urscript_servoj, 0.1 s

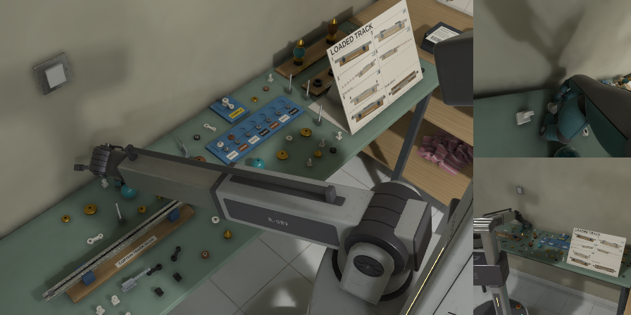R joints 7 73 272 -39 -63 81, 808 -192 -4, -1 -1 -100, 29 -96 0, 11, tips 17 27 104, 18 70 104, 7 36 87, -8 31 79, -18 33 71. Torso joints 693. Base. Camera 94 598 1203, 26 -62 -74, -92 -39 0
servoj([0.1234, 1.2771, 0.272, -0.6749, -1.0979, 1.4090])
rq_move(225)
set_thumb([0.017, 0.027, 0.104])
set_index([0.018, 0.070, 0.104])
set_middle([0.007, 0.036, 0.087])
set_ring([-0.008, 0.031, 0.079])
set_little([-0.018, 0.033, 0.071])
set_torso([0.693])
set_base([0.000, 0.000, 0.0000])

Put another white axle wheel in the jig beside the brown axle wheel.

servoj([0.1236, 1.2750, 0.273, -0.6701, -1.0985, 1.4069])
rq_move(236)
set_thumb([0.017, 0.029, 0.104])
set_index([0.018, 0.067, 0.105])
set_middle([0.006, 0.036, 0.087])
set_ring([-0.008, 0.031, 0.078])
set_base([0.000, 0.000, 0.0001])
